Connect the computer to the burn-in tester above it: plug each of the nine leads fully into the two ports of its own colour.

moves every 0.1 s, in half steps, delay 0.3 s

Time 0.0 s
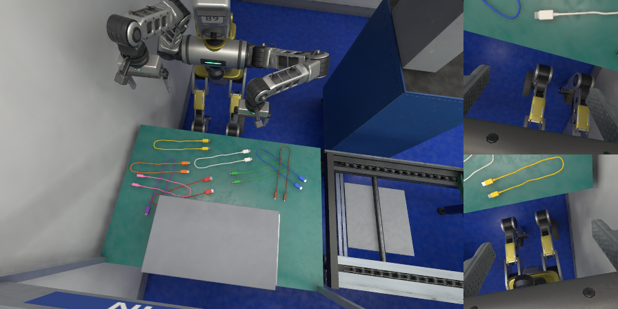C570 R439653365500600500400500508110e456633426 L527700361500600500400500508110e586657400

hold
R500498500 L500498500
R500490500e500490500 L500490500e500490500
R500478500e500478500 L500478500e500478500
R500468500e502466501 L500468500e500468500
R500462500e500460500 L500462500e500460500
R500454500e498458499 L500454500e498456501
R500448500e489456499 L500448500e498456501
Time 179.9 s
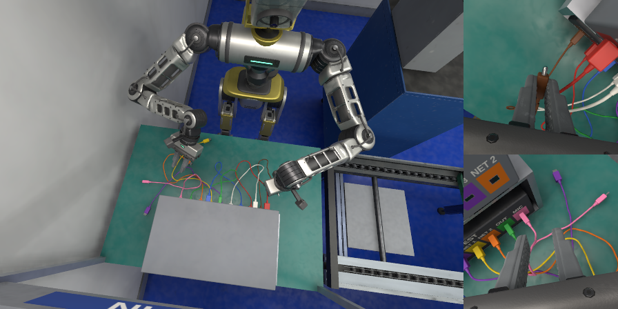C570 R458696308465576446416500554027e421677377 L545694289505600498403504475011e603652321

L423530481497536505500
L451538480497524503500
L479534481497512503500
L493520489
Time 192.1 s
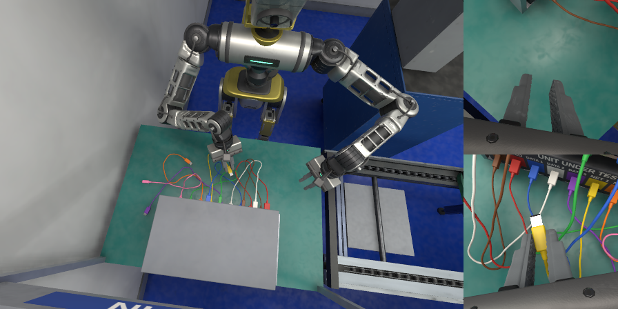C570 R507697304513588455405498470014e450687358 L576697295469594484454500589022e647652350

R504510445499534498500
R501516465498516499500
R499512482498506499500
hold
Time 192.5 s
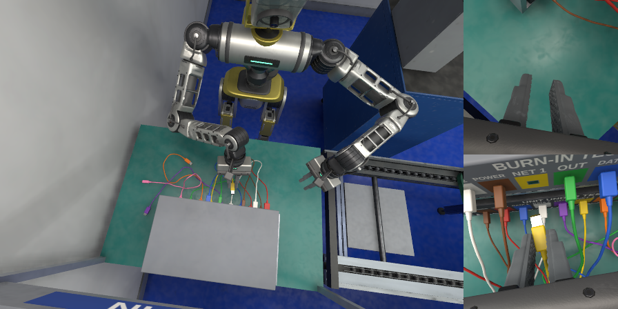C570 R509696288496588453400500508014e462683350 L576697295469594484454500589022e647652350

hold
hold
R497502495502498501500
R496504486504498501500
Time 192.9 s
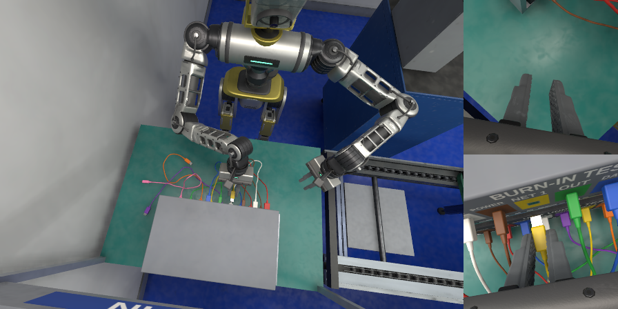C570 R510697285495588453401500512014e462684350 L576697295469594484454500589022e647652350

R498502484
R498500486
R498500486
R498500486
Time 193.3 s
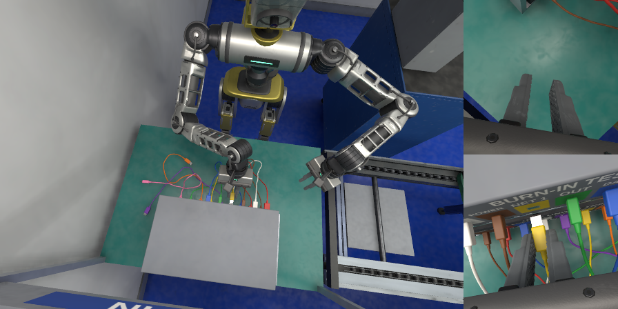C570 R509698282494589454401500511014e463683349 L576697295469594484454500589022e647652350

R499500480
R497500472
R495500466
R495500466
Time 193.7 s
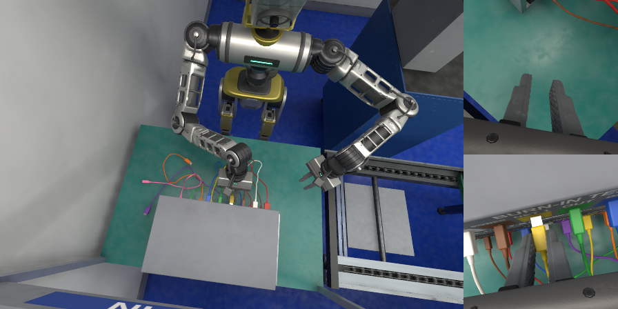C570 R509698280495589455401500511014e464681348 L576697295469594484454500589022e647652350

hold
hold
R496500486
R497500497
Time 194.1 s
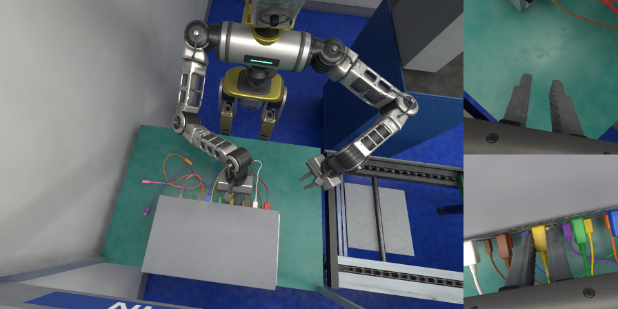C570 R509698278495590457401499511014e465680346 L576697295469594484454500589022e647652350

R499500502
R500500506
hold
hold
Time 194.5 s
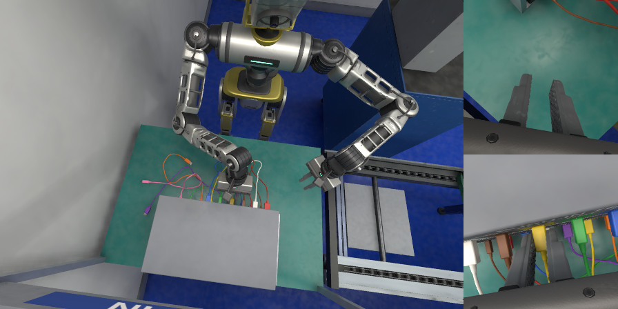C570 R509698278495589455401500511014e464681347 L576697295469594484454500589022e647652350

R500500506502500499511
hold
R501500502500500500500
hold
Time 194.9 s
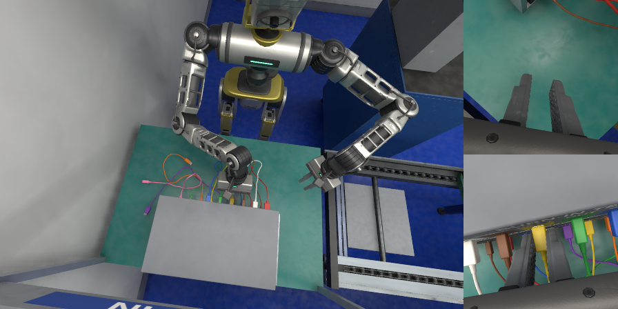C570 R509698278495589455401500511025e464681347 L576697295469594484454500589022e647652350

R501498502
R501484512
R502470522500500500503
R504462540
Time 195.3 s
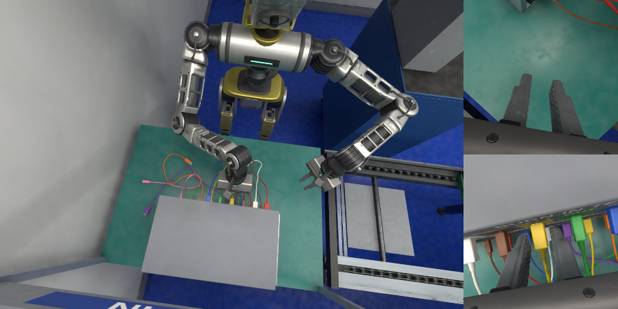C570 R509698279495589455401500511025e464681347 L576697295469594484454500589022e647652350

R507462558500500500503e490498501
R507470568e480492501
R507478566e473486499
R506486554e471476493
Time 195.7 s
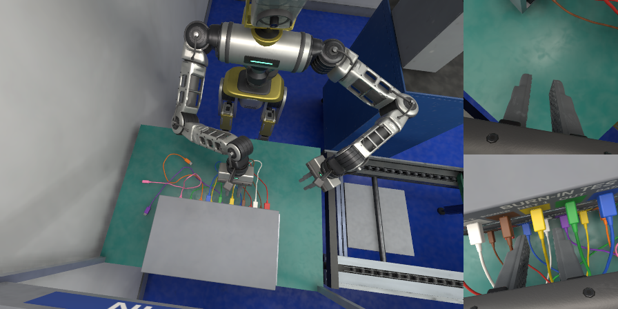C570 R510690287495589454401500511031e463681347 L576697295469594484454500589022e647652350

R506492540e473474492
R503496520e484482494
hold
R500500500
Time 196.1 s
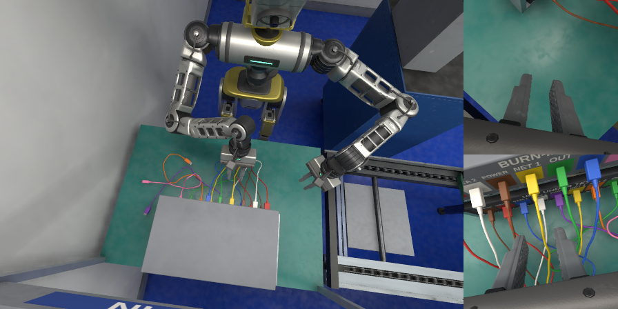C570 R511687299495589454401500511031e457676347 L576697295469594484454500589022e647652350

hold
hold
R500504500502498499500
R496510501504494499500
R491520504507490496500e489520515
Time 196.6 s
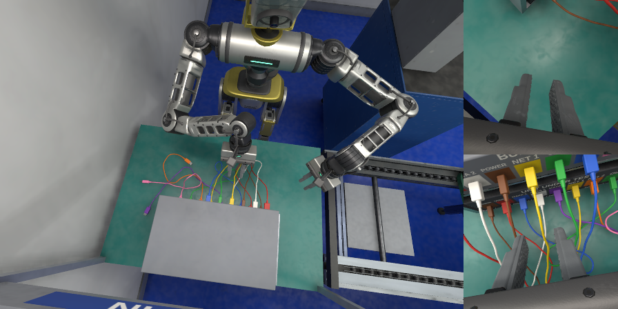C570 R511687300495589455401500511031e456676346 L576697295469594484454500589022e647652350

R486530508511484495500e486532526
R480542511513478493500e482538534
R476548512514474490500e476544543
R469556516516470490500e474548552
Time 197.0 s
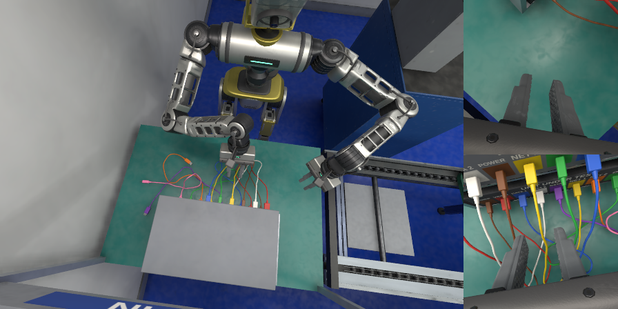C570 R510690300499591458400501506031e454679349 L576697295469594484454500589022e647652350

R462560520513468488500e470550561
R455564526509466485500e467550573
R448566530505466486500e465548581
R441566534501466487500e465540588
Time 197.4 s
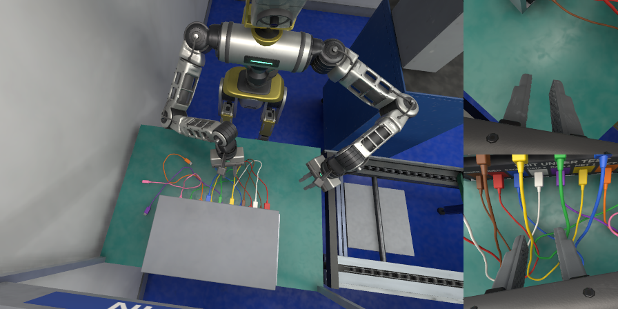C570 R504701303513594469401509486031e449690360 L576697295469594484454500589022e647652350

R433564538497466488500e464532592
R428560541493466489500e465524596
R427554544490468492500e469516595
R425548544487470497500e470508592
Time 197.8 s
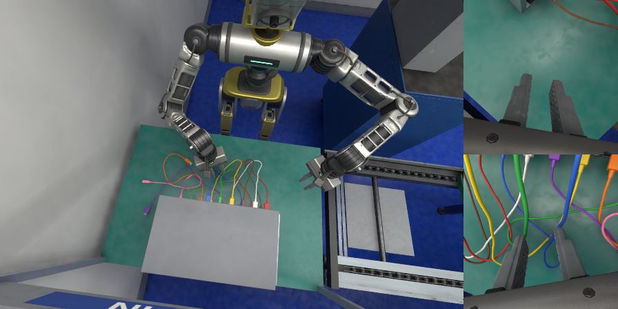C570 R492715310530593477410520462031e441699379 L576697295469594484454500589022e647652350

R425540544484470502500e471498586
R427534544483472505500e472492582
R432526542483476506500e475488572
R440520538486478508500e479484563
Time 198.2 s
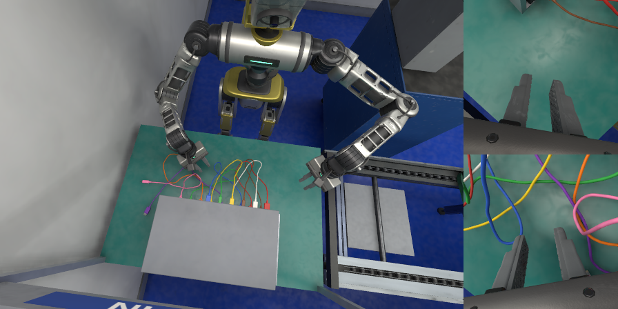C570 R476726320539589478422519440031e434700400 L576697295469594484454500589022e647652350

R446514532487478507500e482482552
R455510526487482507500
R466506519491486506500
R479504514495490505500
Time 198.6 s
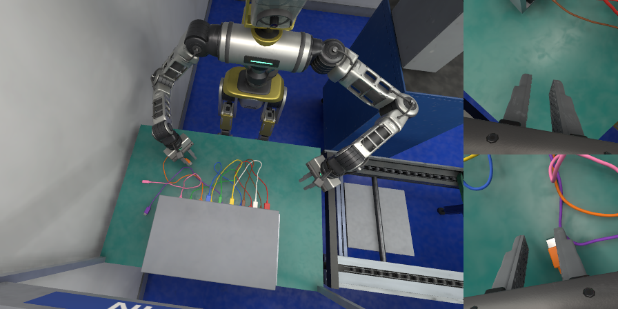C570 R462731329539588474434508425031e430697414 L576697295469594484454500589022e647652350

R487502507497496503500
hold
hold
R502502499
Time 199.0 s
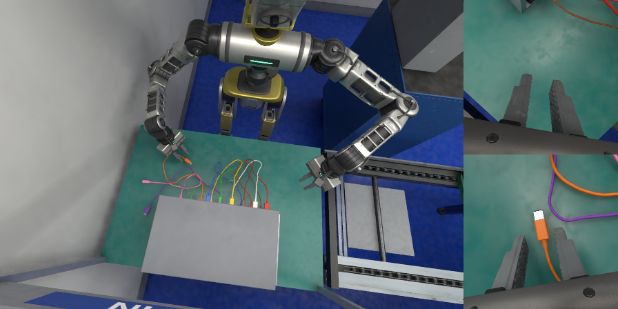C570 R455732332538588473441501419031e427694419 L576697295469594484454500589022e647652350

R505512497
R511524493499500502500
R514528490
R512528491499502502500
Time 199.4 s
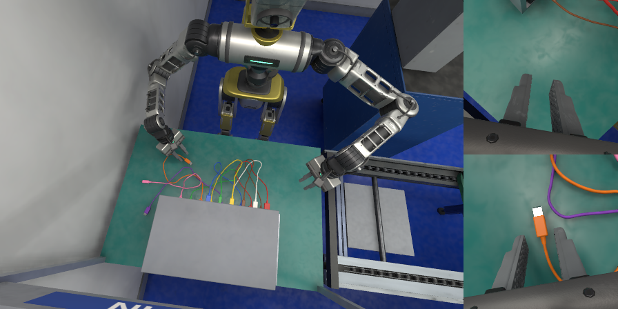C570 R455733333538588472441500419031e428695419 L576697295469594484454500589022e647652350

R509522494
R507516496
hold
hold
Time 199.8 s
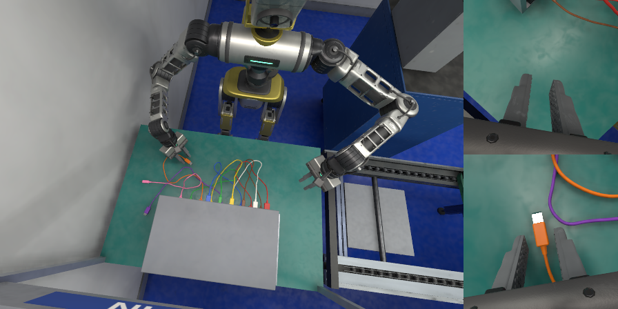C570 R458739331537588471440498420031e430697418 L576697295469594484454500589022e647652350

R499500498
R500500500500500500469
R500500500
hold
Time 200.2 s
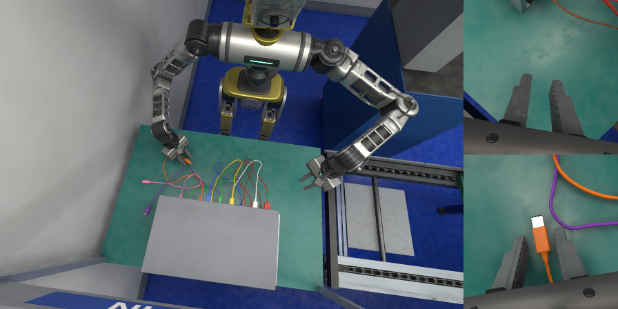C570 R458740330536588471440498420031e431697418 L576697295469594484454500589022e647652350

hold
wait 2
R499478498
R500452494500504500500
R499430480500522500500e499502480
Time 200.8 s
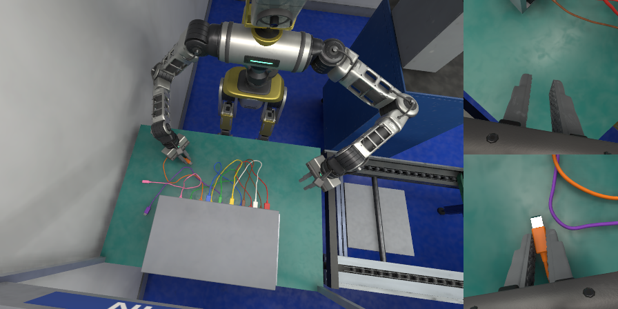C570 R458740330536588471440498420014e431697418 L576697295469594484454500589022e647652350

R499420465500540500500
R499416449500552500500
R499416438501556498500
R499420434499556498500
